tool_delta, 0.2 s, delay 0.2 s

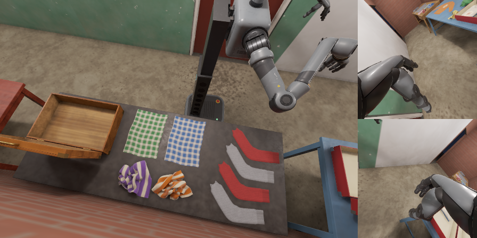R 849 734 635, 0 100 1, 95 0 31, 45, tips 16 16 124, 26 77 124, 6 78 124, -15 77 121. L 926 739 1071, -1 100 0, -99 -1 12, 96, tips 17 13 122, 29 -106 123, 6 -107 125, -18 -107 121. Base. Camera 1999, 2 92 39, 100 -3 0

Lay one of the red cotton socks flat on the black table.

R501498499500500500499t500500500i500500500r500500500 L500502499500500500500t500500500 B568500500
